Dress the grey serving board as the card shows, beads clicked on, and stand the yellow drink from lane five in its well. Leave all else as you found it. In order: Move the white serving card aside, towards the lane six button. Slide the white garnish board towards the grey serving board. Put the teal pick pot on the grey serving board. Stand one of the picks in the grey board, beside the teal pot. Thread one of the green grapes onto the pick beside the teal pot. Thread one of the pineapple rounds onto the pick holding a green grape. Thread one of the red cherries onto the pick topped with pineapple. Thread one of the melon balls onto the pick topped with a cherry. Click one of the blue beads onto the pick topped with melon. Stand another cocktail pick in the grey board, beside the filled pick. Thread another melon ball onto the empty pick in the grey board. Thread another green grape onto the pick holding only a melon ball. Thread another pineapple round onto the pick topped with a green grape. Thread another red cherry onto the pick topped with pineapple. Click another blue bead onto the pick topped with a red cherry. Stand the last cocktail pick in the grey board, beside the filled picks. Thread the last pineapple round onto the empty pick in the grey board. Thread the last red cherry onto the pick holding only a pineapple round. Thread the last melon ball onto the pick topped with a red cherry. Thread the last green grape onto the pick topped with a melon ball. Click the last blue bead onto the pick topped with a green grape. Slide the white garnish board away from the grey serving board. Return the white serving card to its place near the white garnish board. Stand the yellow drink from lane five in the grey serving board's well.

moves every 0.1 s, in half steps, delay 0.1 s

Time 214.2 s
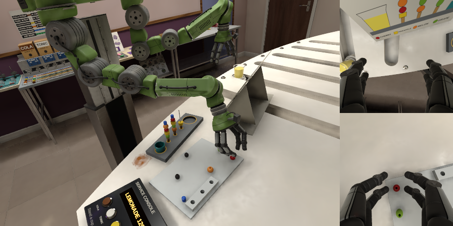C531 R544630383528584454415499448036t519474647i518526647m482526646r482474646e452566432 L564586524500600500422500438126t518574647i518426647m482426647r482574647e492551526

hold
R497514500t500503499i500497500m500498500r500502500
R497530500i500496499m500497499r500503499
R497534500t500507498i500491498m500491498r500509498
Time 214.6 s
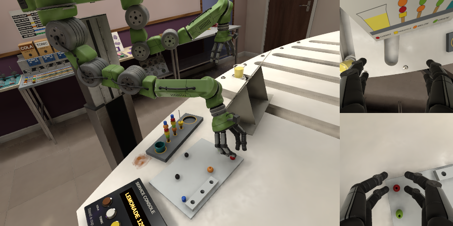C531 R544633384529584454415500447034t519475646i518525647m482525646r482475646e452567432 L564586524500600500422500438126t518574647i518426647m482426647r482574647e492551526

R499526499t499500500i500499500m500499500r500500501
R497514500t500504499i500494499m500494499r500506499
R494506500t500498501i500503501m500502501r500498501
Ri500502501m500502501
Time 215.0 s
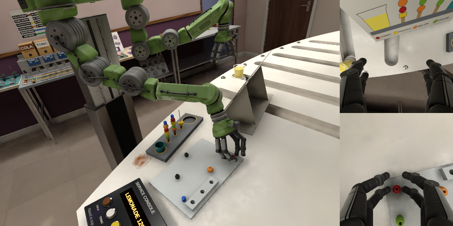C531 R544638383529584454415500447024t518479645i518519646m482520645r482480646e453568432 L564586524500600500422500438126t518574647i518426647m482426647r482574647e492551526

Rr500497501
Rt500502501i500498501m500499501r500501501
R497500500t500504500i500495500m500496500r500504500
R497502500t500505500m500495500
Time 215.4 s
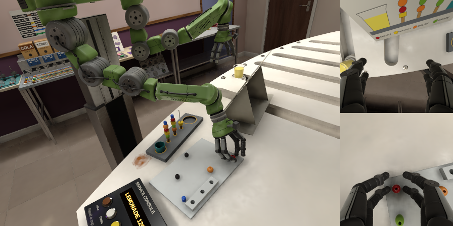C531 R544638383529584454415500447027t518479647i518521647m482521647r482479647e453568432 L564586524500600500422500438126t518574647i518426647m482426647r482574647e492551526

Rt500505500i500495500m500495500r500505500
Rt500502499i500496499m500497499r500503499
R496498499t500506498i500491497m500491497r500509497
R496494499t500509496i500486494m500485494r500515494
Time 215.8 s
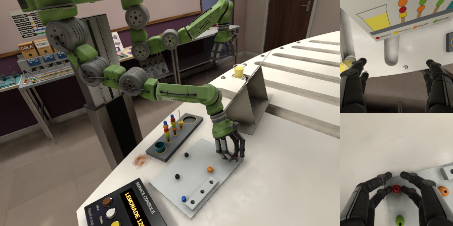C531 R544638384529584454415500447016t518484646i518516647m482517647r482483647e453568432 L564586524500600500422500438126t518574647i518426647m482426647r482574647e492551526

R494474500t500511496i500485493m500483493r500517493
R490452505500502500500t500507497
R475444521500512500500t500502499i500496498m500486494r500515494
R458450537500522500500t500493503i500511505m500500501r500500501
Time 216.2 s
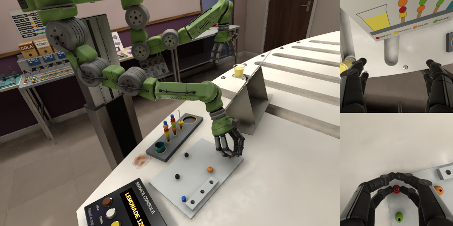C531 R543632384528584454415500448000t518492643i518504641m482515646r482485646e450568433 L564586524500600500422500438126t518574647i518426647m482426647r482574647e492551526

R443460550500530500500
R437466556500534500500m500500501r500501501
R436472558499534501500t500498501
R436472558499534501500m500498500r500503500
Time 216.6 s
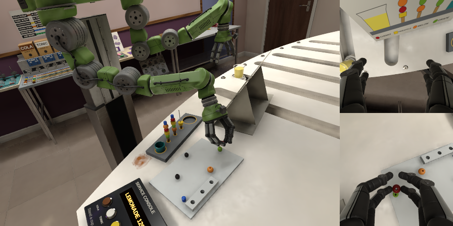C531 R532624394519584449406501466013t518485646i518514646m482517647r482483647e442569440 L564586524500600500422500438126t518574647i518426647m482426647r482574647e492551526

R436472558500536503500m500497500r500503500
R436472558501536501500r500504499
R434470556501536501500m500496499
R433472558500534503500
